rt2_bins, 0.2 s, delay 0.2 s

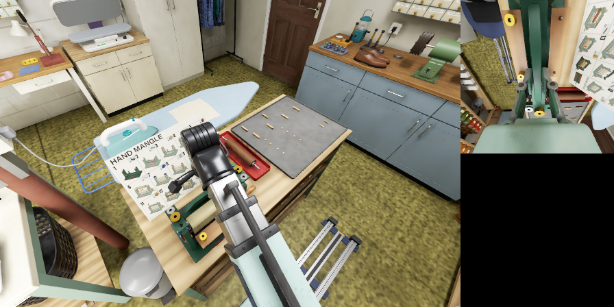R 142 499 243, 0 0 -100, -2 100 0, 16. Base. Head 50 50. Camera 5 230 778, 41 49 -77, 77 -64 0

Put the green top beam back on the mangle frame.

0 128 128 127 128 128 128 255 128 128 128 128 128
